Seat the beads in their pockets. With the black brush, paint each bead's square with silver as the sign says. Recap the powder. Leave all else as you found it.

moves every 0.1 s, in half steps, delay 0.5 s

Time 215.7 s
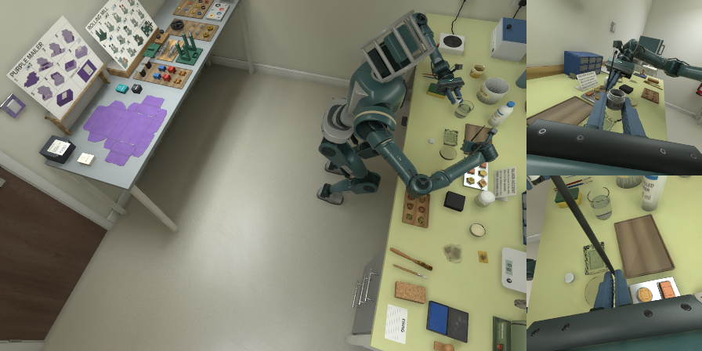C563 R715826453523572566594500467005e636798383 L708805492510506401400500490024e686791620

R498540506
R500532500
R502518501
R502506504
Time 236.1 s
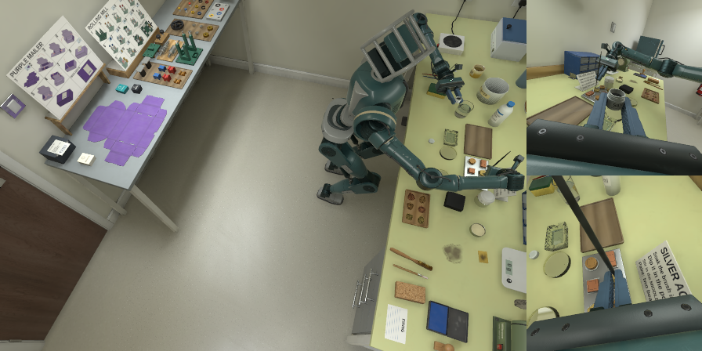C563 R735832417523572565594500466005e647799390 L708806493510506401400500490024e686791620

R525502491
hold
R495500503
R481500508
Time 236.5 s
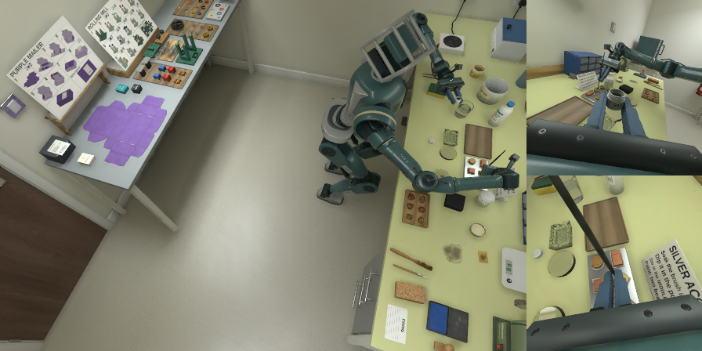C563 R731832418524572566594500466005e644800388 L708805493510506401400500490024e686791620

R475502509
R488500506
R507500501
R521500499
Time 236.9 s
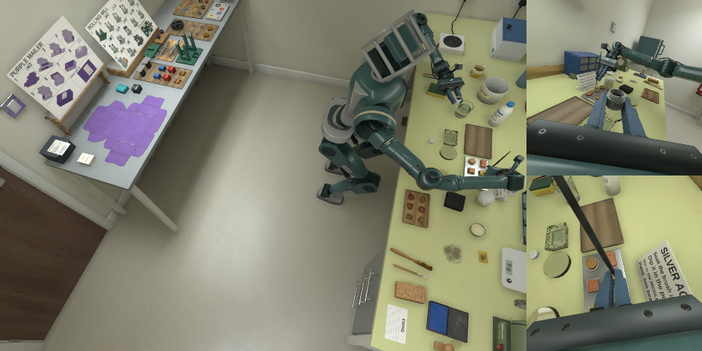C563 R735832417523572565594500466005e647799390 L708805493510506401400500490024e686791620

R527500498
R516500500
R496500505
R479500507
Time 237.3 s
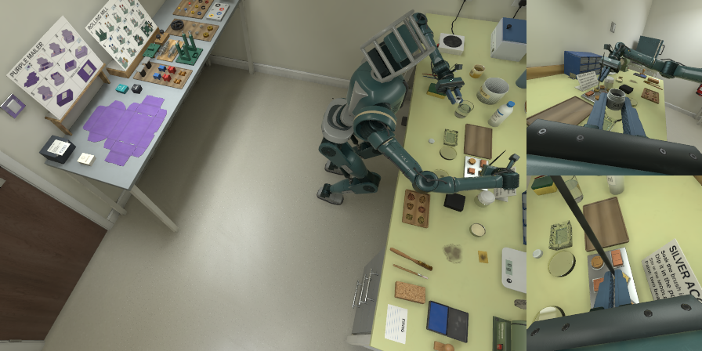C563 R731831418524572565594500466005e644800388 L708805492510506401400500490024e686791620

R475502509
hold
R507500498
R519500492
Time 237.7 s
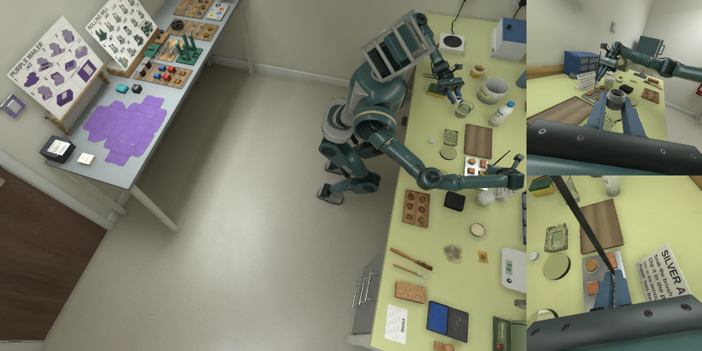C563 R735832418523572565594500466005e647799390 L708806493510506401400500490024e686791620

R525502491
hold
R495502503
R479500507
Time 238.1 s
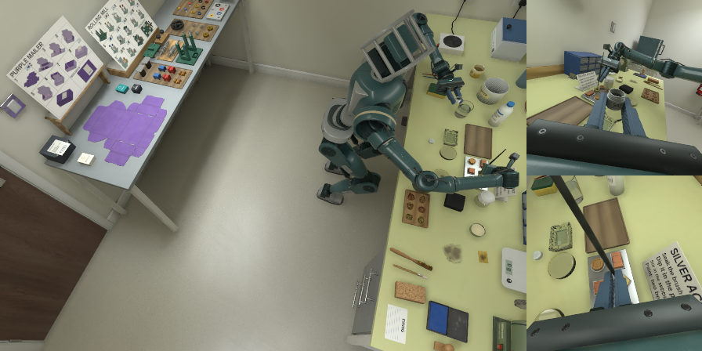C563 R731832419524572565594500466005e645800389 L708805493510506401400500490024e686791620

R474500507
R486502504
R507500498
R514498496
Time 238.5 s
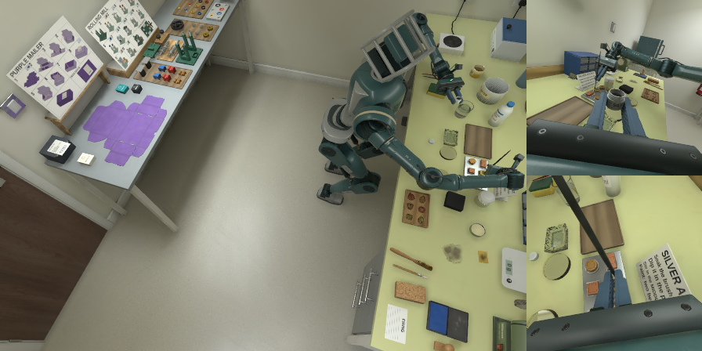C563 R735832418523572566594500466005e647799390 L708806493510506401400500490024e686791620

R510492497
R503486500
R500482500
R500486500
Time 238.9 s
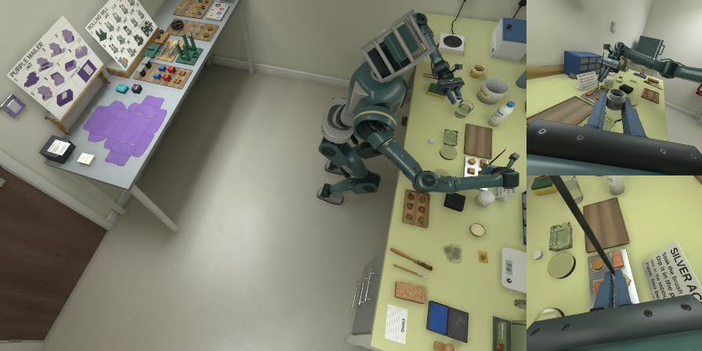C563 R731832419523572565594500466005e645800389 L708805492510506401400500490024e686791620

R500492500
hold
hold
hold
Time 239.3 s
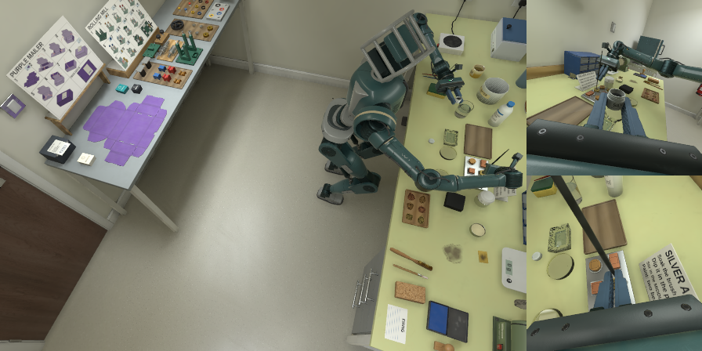C563 R733830419523572565594500466005e646799389 L708805493510506401400500490024e686791620

R490502503
R478502508
R459502513
R448504517500498500500
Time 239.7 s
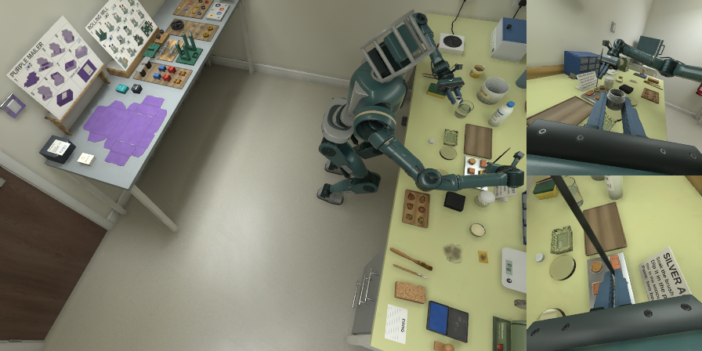C563 R733828419523572565594500466005e646798389 L708805493510506401400500490024e686791620

R452508515
R464514513
R479514507
R494512501
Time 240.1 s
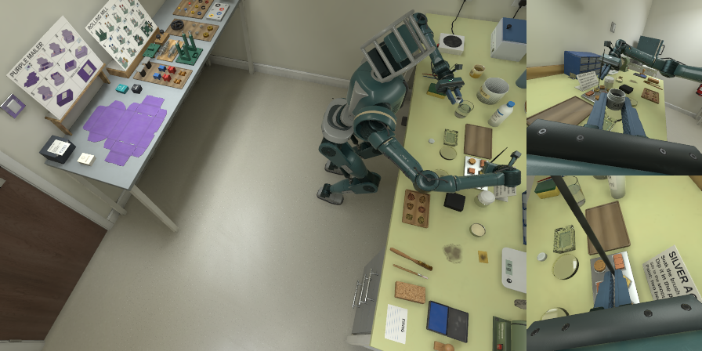C563 R728828420524572565594500466005e641799386 L708806493510506401400500490024e686791620

hold
hold
hold
hold
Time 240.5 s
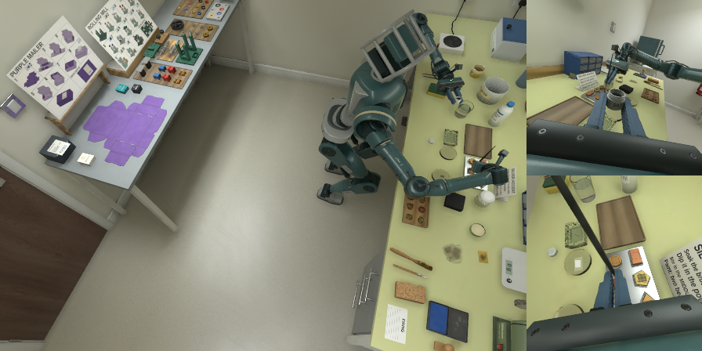C563 R720831423523572566594500467005e633801382 L708805492510506401400500490024e686791620

R503502500
R507502498
R511502496
R514502496
R518500494
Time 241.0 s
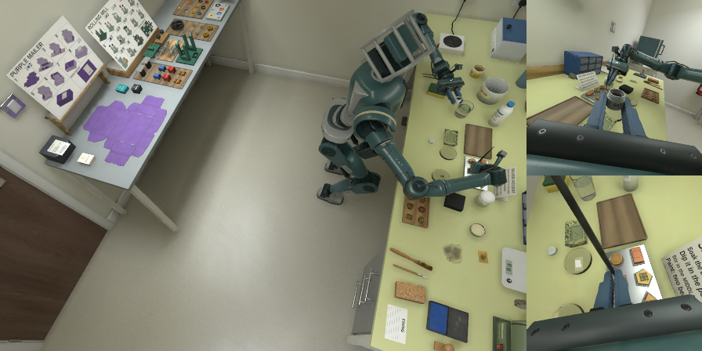C563 R720831423523572566594500467005e633802382 L708805493510506401400500490024e686791620

R509500495
R492500504
R478500508
R475500509
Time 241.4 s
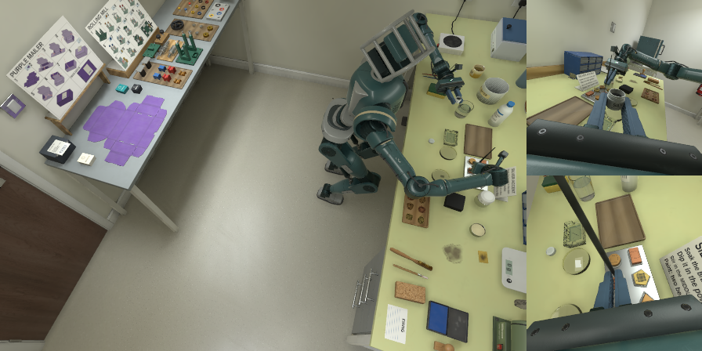C563 R722831422523572566594500467005e635802383 L708805493510506401400500490024e686791620

hold
R507500498
R521500493
R525500491
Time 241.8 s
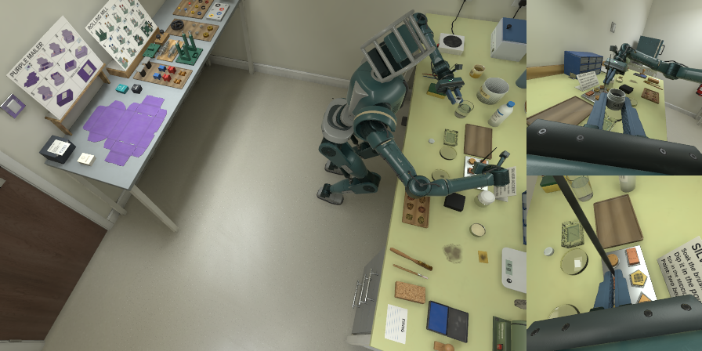C563 R721831423523572565594500467005e634802383 L708805493510506401400500490024e686791620

R514502496
R493502502
R479502507
R475502509
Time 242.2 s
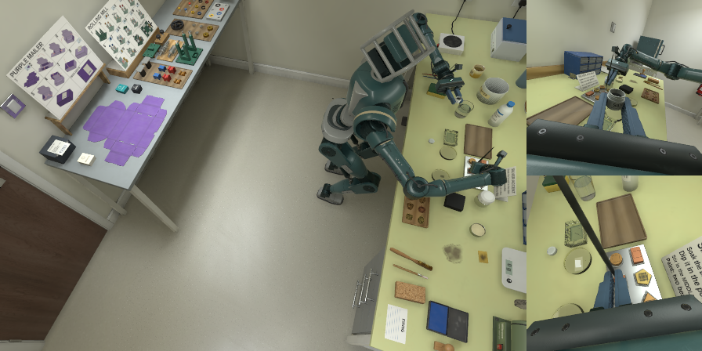C563 R722831422523572566594500467005e635802383 L708805493510506401400500490024e686791620

R486502504
R505500494
R518500487
R522500485
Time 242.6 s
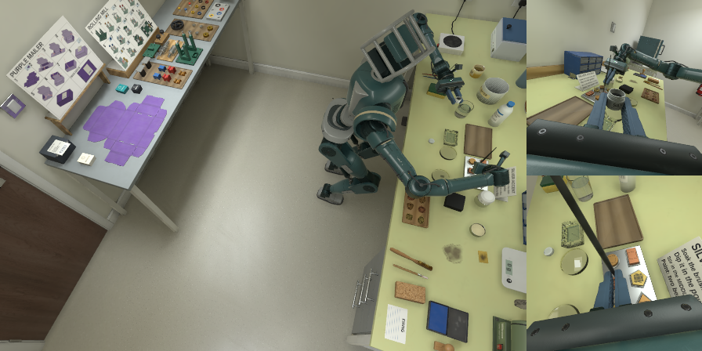C563 R722831423523572566594500467005e634802383 L708805493510506401400500490024e686791620

hold
R494500501
R479500507
R475502509
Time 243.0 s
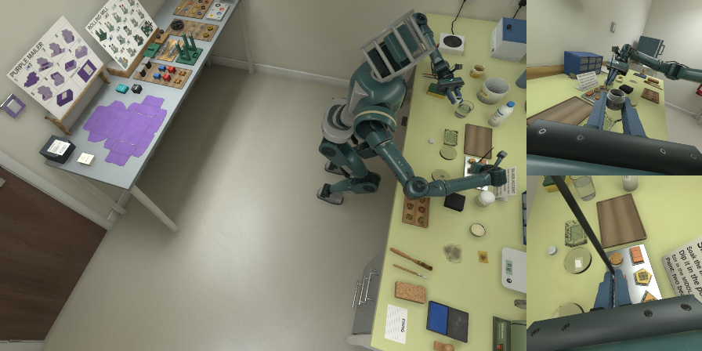C563 R721831422523572566594500467005e635802383 L708805493510506401400500490024e686791620

hold
R506500499
R519500492
R525502491
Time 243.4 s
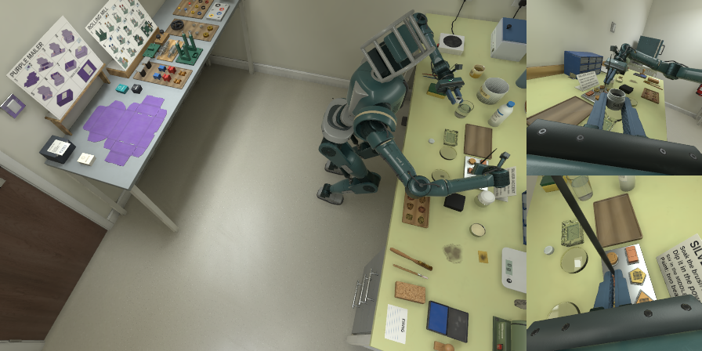C563 R721831421523572565594500467005e634802382 L708805493510506401400500490024e686791620

hold
R493500502
R479500507
R477502507
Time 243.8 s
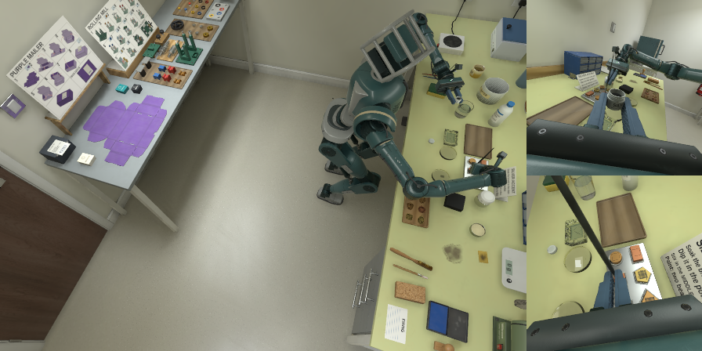C563 R721831421523572566594500467005e634802383 L708805493510506401400500490024e686791620

hold
R504500495
R517500488
R522500485
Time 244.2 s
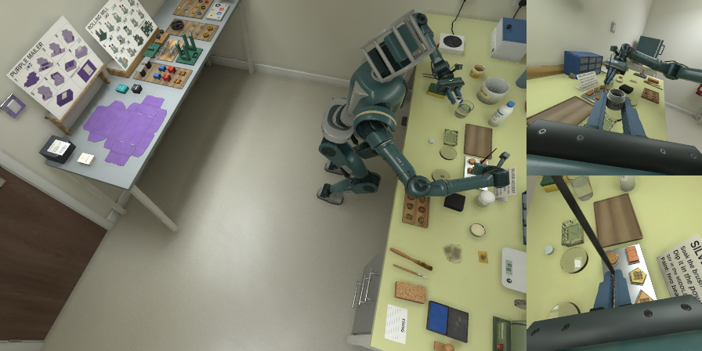C563 R721831421523572565594500467005e634802382 L708805493510506401400500490024e686791620

hold
R493502499
R479500507
R475502509
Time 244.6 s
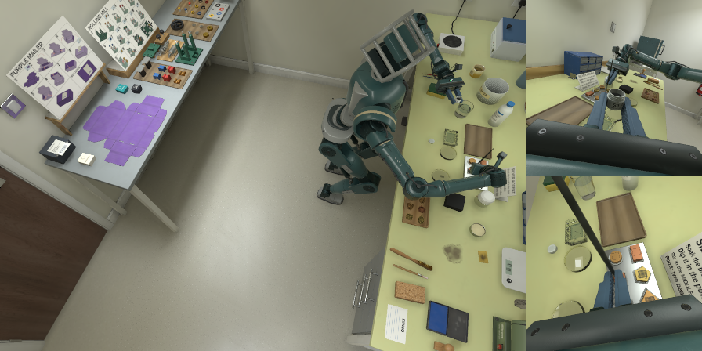C563 R720831421523572566594500467005e633802382 L708805493510506401400500490024e686791620

hold
R505500497
R521500493
R525500491
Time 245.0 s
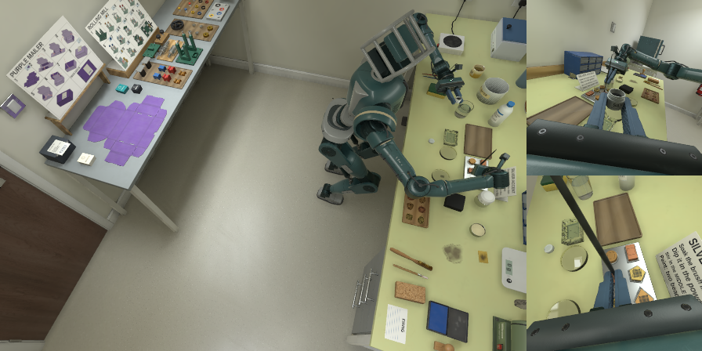C563 R721831420523572565594500467005e633802382 L708805493510506401400500490024e686791620

hold
R493502502
R481502508
R475502509
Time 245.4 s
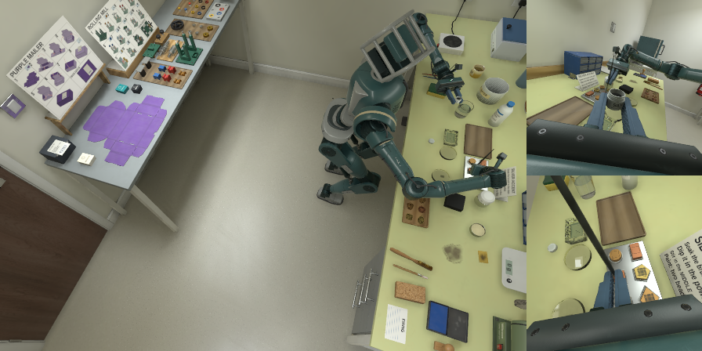C563 R721831420523572566594500467005e634802382 L708805492510506401400500490024e686791620

R486500504
R507500498
R515498497
R510494497
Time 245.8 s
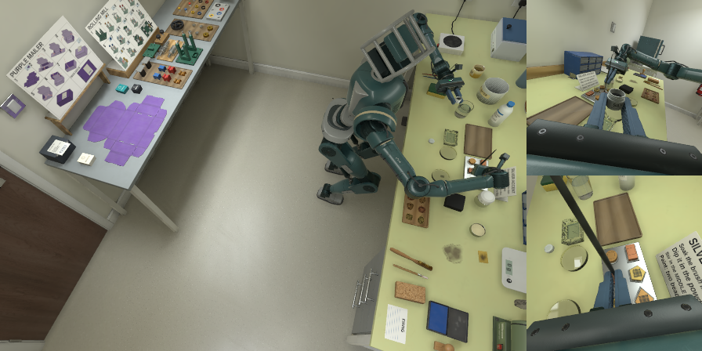C563 R721831420523572566594500467005e635802383 L708805493510506401400500490024e686791620

R503486500
R501480506
R502484507
hold
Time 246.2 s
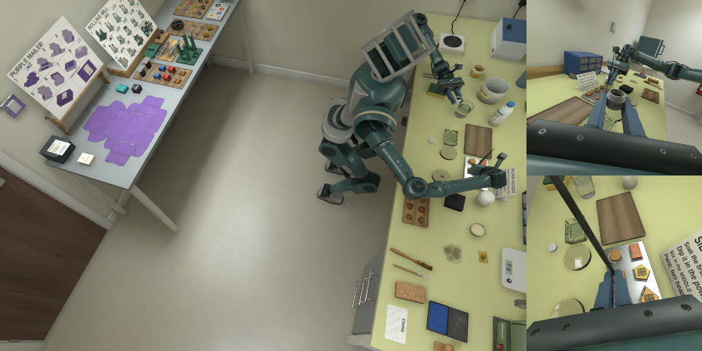C563 R721831420523572566594500467005e634802382 L708805493510506401400500490024e686791620

hold
hold
R498492506
R496486518
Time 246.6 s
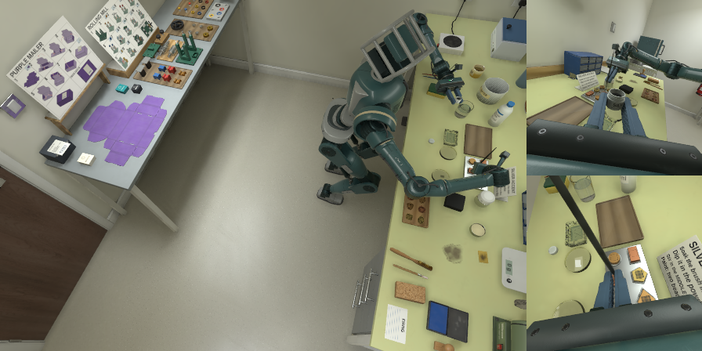C563 R721828421523572565594500467005e634800382 L708805493510506401400500490024e686791620

R492488539
R487496564501500498500
R484500582
R479500593
R480500599
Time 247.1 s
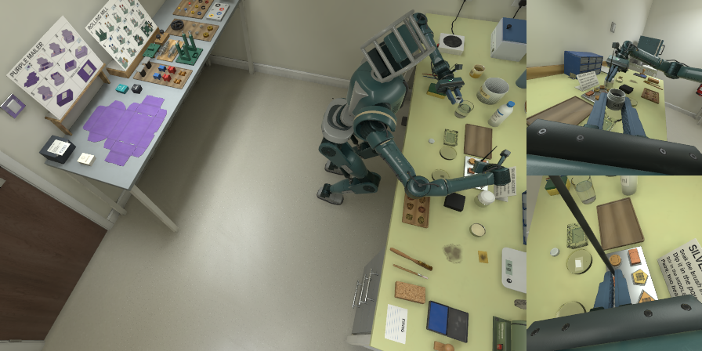C563 R721827423523572566594500467005e634800382 L708805492510506401400500490024e686791620

R481502598
R481500595
R479500593
R482506583
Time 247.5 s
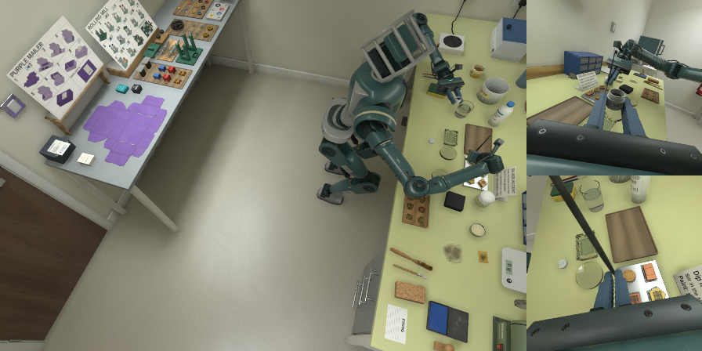C563 R717826439523572566594500467005e634801382 L708805492510506401400500490024e686791620

R487514564
R493530538
R496540515
R499536502
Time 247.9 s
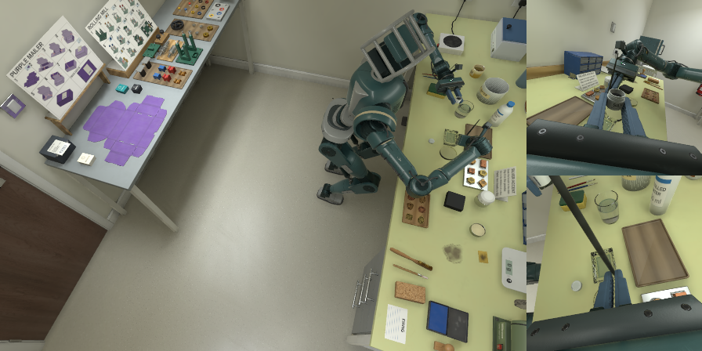C563 R713826461523572566594500467005e638801385 L708805492510506401400500490024e686791620

R501528498
R502516501
R502504504
R502500504
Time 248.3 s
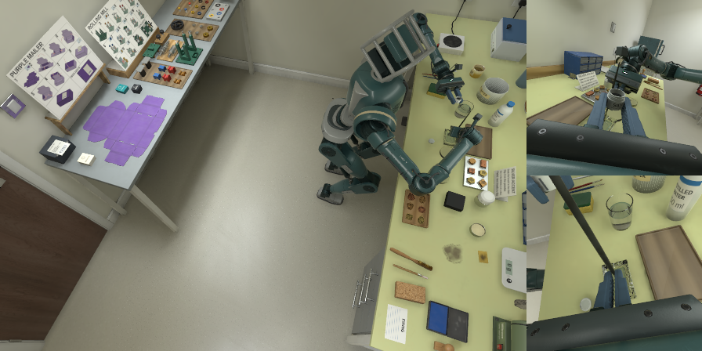C563 R711832470523571566594500467005e641804387 L708806492510506401400500490024e686791620

hold
R500500497
R498500493
R496500492
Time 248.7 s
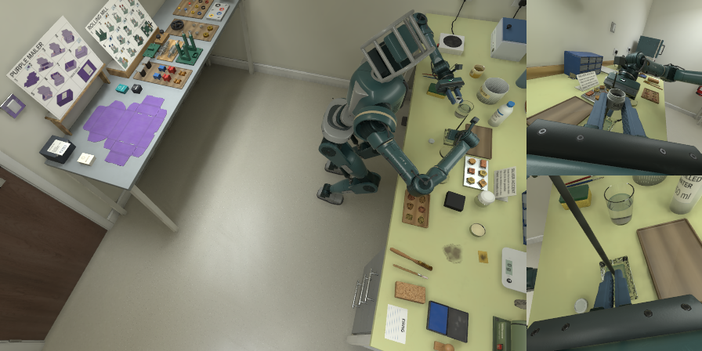C563 R711836471523571566594500467005e641806387 L708805492510506401400500490024e686791620

R496500492
hold
R502500501
R502500504
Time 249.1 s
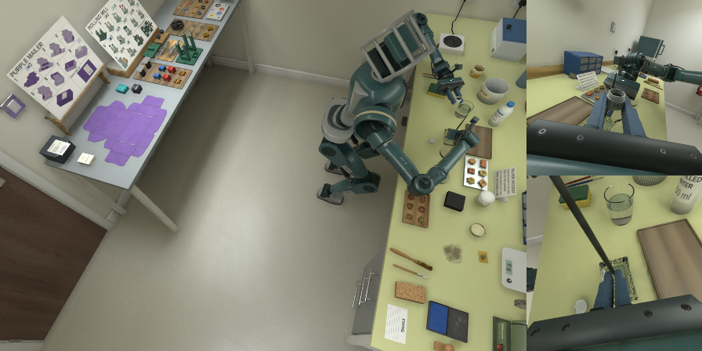C563 R711836470523571566594500467005e640806387 L708805493510506401400500490024e686791620

R501500506
hold
hold
hold
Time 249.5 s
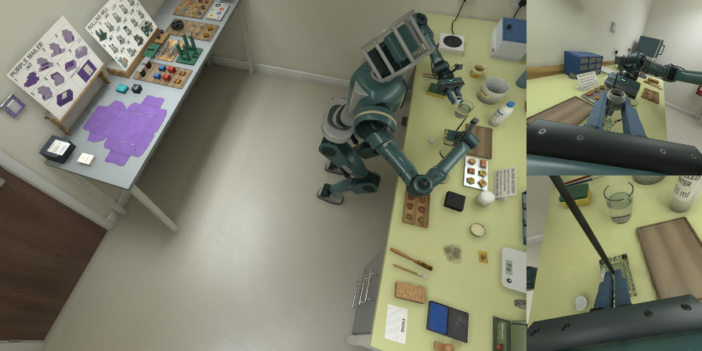C563 R711836469523571566594500467005e640806387 L708805492510506401400500490024e686791620

R500486500
R500468500
R500440500
R500416500
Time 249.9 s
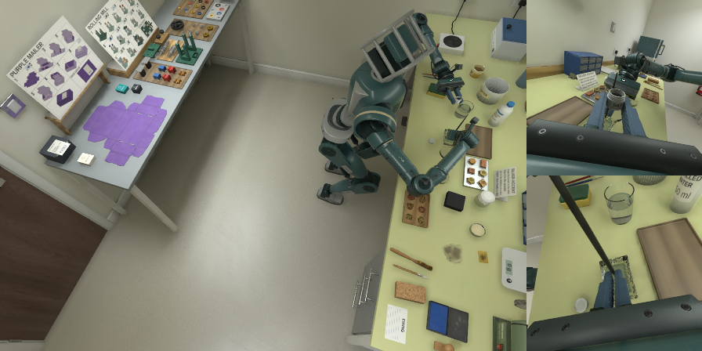C563 R711836470523571566594500467005e640806387 L708805493510506401400500490024e686791620

R499400502
R500392500
R500386500501502498500
R499388504
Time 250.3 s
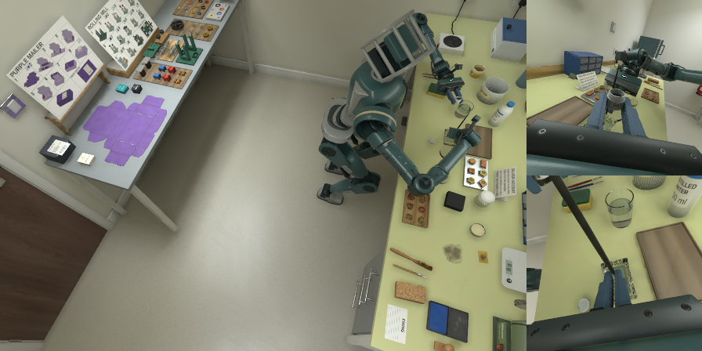C563 R711829470523571566594500467005e641803387 L708805492510506401400500490024e686791620

R498390512500500500500
R496398528
R493428561
R490462589
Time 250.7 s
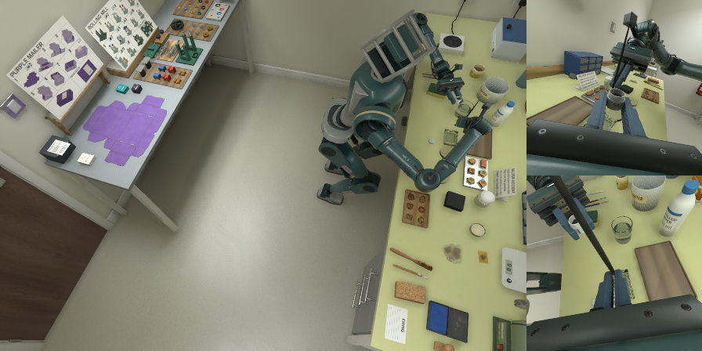C563 R711805470524571566594500466005e644792388 L708805493510506401400500490024e686791620

R490490597
R491508582
R493526551
R497540523
